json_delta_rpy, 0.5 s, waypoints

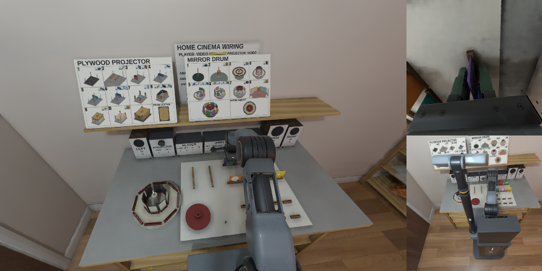R 622 -58 40, 0 -1 -100, 100 1 0, 20. Base. Head -6 39. Camera 25 158 740, 77 -8 -63, -10 -100 0

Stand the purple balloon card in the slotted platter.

{"arm": {"position": {"x": -0.2, "y": 0.0, "z": 0.0}, "grip": 0.00}, "base": {"forward": 0.2, "left": 0.0, "turn_left": 0.0}}
